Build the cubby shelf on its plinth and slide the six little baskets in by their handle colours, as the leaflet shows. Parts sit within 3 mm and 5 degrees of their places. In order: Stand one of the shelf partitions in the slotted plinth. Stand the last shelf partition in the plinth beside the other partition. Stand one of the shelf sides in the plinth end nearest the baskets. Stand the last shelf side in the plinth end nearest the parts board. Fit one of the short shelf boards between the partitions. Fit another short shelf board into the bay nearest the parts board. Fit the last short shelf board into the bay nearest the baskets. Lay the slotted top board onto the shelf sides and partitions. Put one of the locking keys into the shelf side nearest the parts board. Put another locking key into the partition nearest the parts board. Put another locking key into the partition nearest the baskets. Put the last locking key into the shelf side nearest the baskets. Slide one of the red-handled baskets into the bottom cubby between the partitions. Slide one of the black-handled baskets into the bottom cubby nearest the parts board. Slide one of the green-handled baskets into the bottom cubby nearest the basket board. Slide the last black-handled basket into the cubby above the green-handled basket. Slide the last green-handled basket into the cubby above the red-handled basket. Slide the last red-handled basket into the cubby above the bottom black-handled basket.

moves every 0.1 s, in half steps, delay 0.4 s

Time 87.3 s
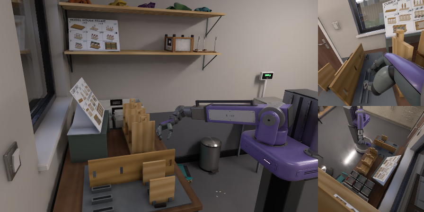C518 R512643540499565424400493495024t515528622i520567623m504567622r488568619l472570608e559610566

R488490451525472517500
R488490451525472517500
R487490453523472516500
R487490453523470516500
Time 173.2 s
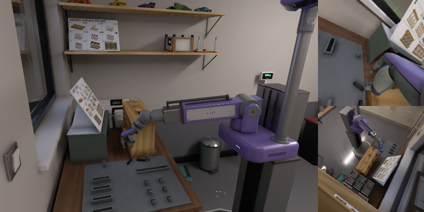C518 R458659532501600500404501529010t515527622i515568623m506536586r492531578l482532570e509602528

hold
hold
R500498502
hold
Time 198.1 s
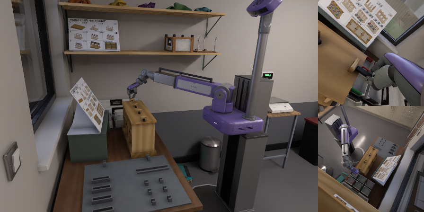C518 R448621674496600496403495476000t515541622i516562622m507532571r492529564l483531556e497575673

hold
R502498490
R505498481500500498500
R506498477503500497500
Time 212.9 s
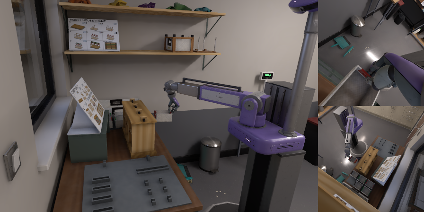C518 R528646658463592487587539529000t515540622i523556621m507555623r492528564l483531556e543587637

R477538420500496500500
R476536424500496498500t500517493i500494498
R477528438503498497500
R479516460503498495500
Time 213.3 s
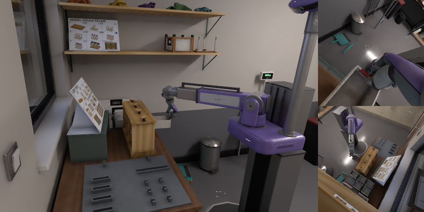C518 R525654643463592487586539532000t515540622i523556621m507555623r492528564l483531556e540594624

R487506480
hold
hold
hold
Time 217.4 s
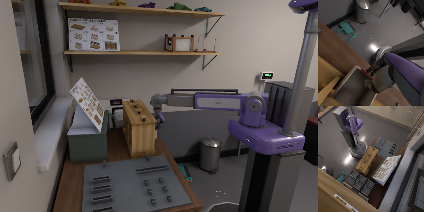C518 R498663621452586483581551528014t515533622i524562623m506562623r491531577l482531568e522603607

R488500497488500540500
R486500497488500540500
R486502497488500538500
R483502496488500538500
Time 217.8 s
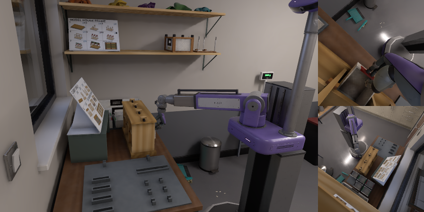C518 R495663621431568476564573522014t515533622i524562623m506562623r491531578l482532569e533604610

R479504493489500536500
R477504492489500534500
R477504492491500527500
R479502495493500519500
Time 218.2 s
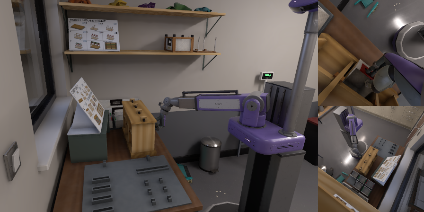C518 R492662620415544471542590515014t515533622i524562623m506562623r491531578l482532570e543609613

R481502495495500511500
R481500495498500508500
R485500494499500506500
hold
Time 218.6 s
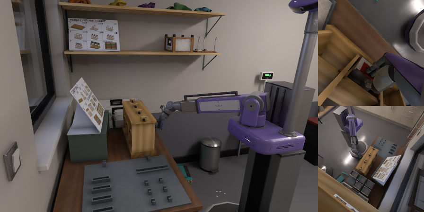C518 R487662618408523469522597508014t515533622i524562623m506562623r491531578l482532570e548616614

hold
hold
R523498506
R548498514t500499500i499501500m500501500
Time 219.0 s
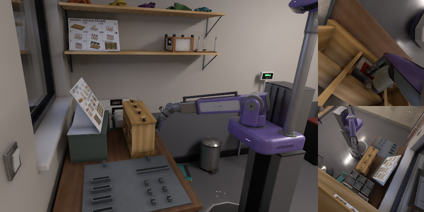C518 R483662617407518468517598506014t515533622i524562623m506562623r491531578l482532570e546619614

R563496527501498494500t500498500i499502500m500502500
R561492534503496486500
R550486548505494479500i500501500
R537482559507492471500
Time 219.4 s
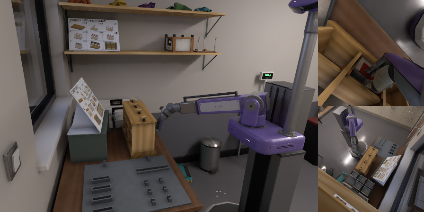C518 R486662618407518468517598506014t515533622i524562623m506562623r491531578l482532570e547619614

R529478563506490467500
R525476564507490465500
R521476561508490467500
R519476556508492469500
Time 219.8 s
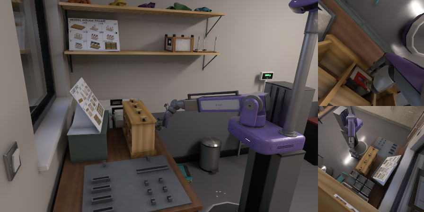C518 R497661626410528466526596509018t515531622i523564623m506564623r491531578l482532570e555615620

R515478545507494473500
R512482534505496479500
R506490518
R500496506501500496500
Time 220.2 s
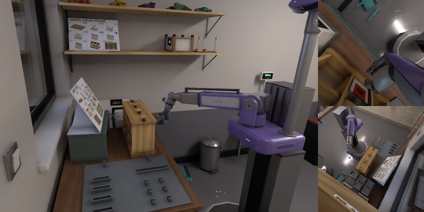C518 R503657639422549462547587517018t515531622i523564623m506564623r491531578l482532570e549606631

R500498500
hold
hold
hold
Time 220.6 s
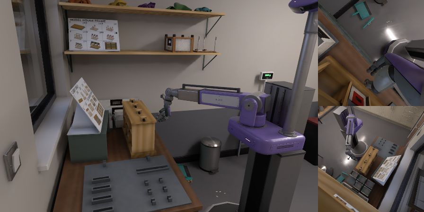C518 R505655645429559462556580520018t515531622i523564623m506564623r491531578l482532570e545600638

hold
R500500498
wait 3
B501497500
B503490500
B507479500
B511468500
R497502503 B514458500
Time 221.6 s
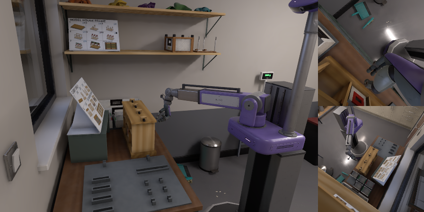C518 R505655645429560462557580520018t515531622i523564623m506564623r491531578l482532570e544600638

B516449500
B518443500
B520439500
B521436500
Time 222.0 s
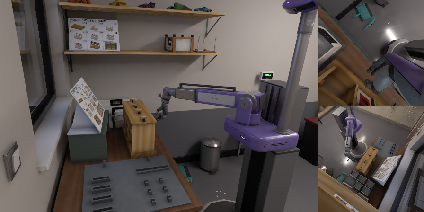C518 R499655653429560462557580520018t515531622i523564623m506564623r491531578l482532570e540600644

B521436500
B520438500
B519442500
B517448500
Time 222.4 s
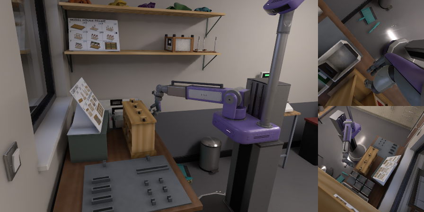C518 R485655675429560462557580520018t515531622i523564623m506564623r491531578l482532570e526600665

B514456500
B512464500
B508475499
B504487499
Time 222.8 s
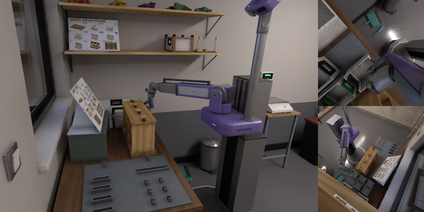C518 R469655698429560462557580520018t515531622i523564623m506564623r491531578l482532570e511600688

hold
hold
hold
hold
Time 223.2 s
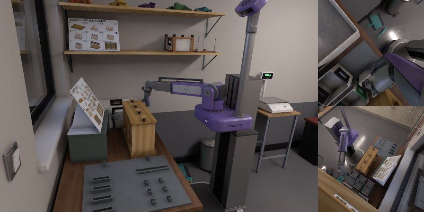C518 R461655710429560462557580520018t515531622i523564623m506564623r491531578l482532570e502600702

R483500502504502493500
R466500504508502484500
R447502505513504474500
R434504506516506469500
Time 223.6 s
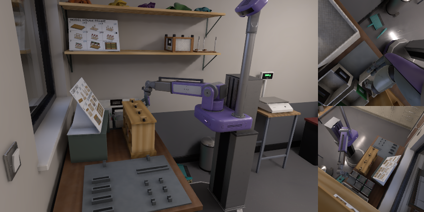C518 R462655710429560462557580520018t515531622i523564623m506564623r491531578l482532570e501600702

R429504504519506468500
R429502504519506468500
R431504503518506470500
R434508502518506471500
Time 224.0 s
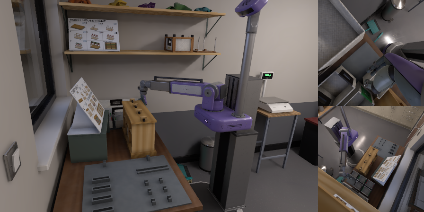C518 R454656711437571468567570524018t515531622i523564623m506564623r491531578l482532570e491599702

R450514502516506477500
R469516500510504484500
R486510498506502491500
hold
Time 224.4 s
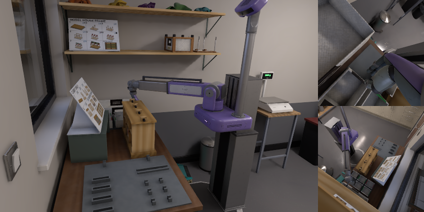C518 R440658712454587480582550529018t515531622i523564623m506564623r491531578l482532570e466598698

hold
hold
hold
R502518500
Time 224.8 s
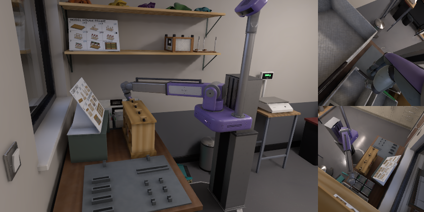C518 R434661713463592488587539530018t515531622i523564623m506564623r491531578l482532570e452601695

R502538500t500503500i500499500m500498500
R502544499t500506499i500495499m500495500
R500534498t500506500
R500520498t500505500m500495500
Rt500504500m500495500
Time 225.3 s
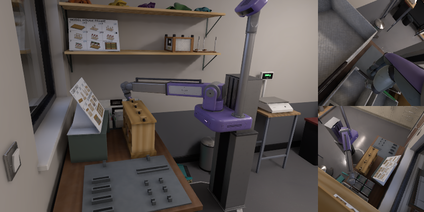C518 R434662713463592488587539530018t515531622i523564623m506564623r491531578l482532570e452602695

Rt500504500m500495500
Rt500505500m500497500
Rt500500499m500500499
Rt500499499
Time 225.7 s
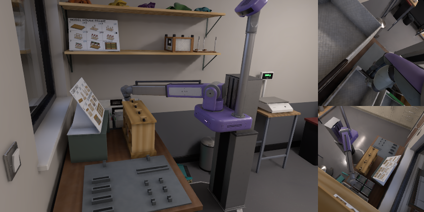C518 R434670713463592488587539530007t515537622i523559622m506559623r491531578l482532570e452609695

Rt501506497i500503500m500496498l501500500
Rt501514496i499499500m500492498r501499497l501500498
Rt502520492i499496499m499489496r501499496l502499496
Ri499494499m499488495r500499496
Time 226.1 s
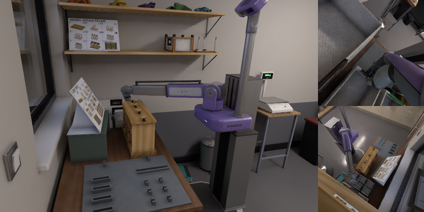C518 R434670713463592488587539530004t515539623i523559622m506557624r491531578l482532570e452609695

Rr500499496l502499496
Rr500499496l501499496
Ri499494498r500499496l501499496
Rr500499496l501500496
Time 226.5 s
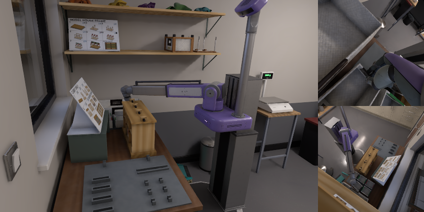C518 R434670713463592488587539530001t516542622i523560622m506556623r492530576l482532568e452609695

Rr500499496l501500497
Rt500516493r500499496l501500498
Rr500499496l500500498
R502496499
